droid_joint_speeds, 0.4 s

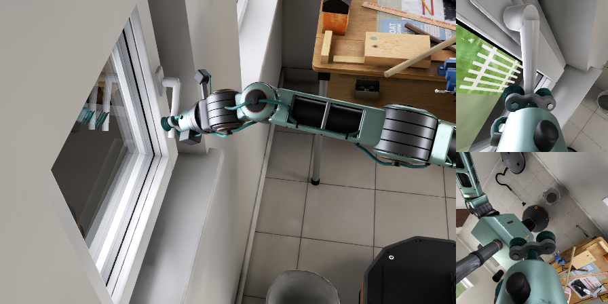R joints 161 21 60 77 -57 -107 -129, 317 -66 1615, -7 27 -96, 85 -48 -20, 40. L joints 129 23 37 57 21 -29 72, 806 283 1372, 73 -27 -63, -69 -30 -66, 40. Torso joints 824. Camera 470 1087 2247, 17 -64 -75, -98 -19 -6

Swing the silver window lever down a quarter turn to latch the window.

[-0.03, 0.04, -0.02, 0.00, -0.02, -0.02, -0.02, 0.00, -0.12, 0.11, 0.28, 0.17, -0.15, 0.18, 0.25, 0.00, 0.000]
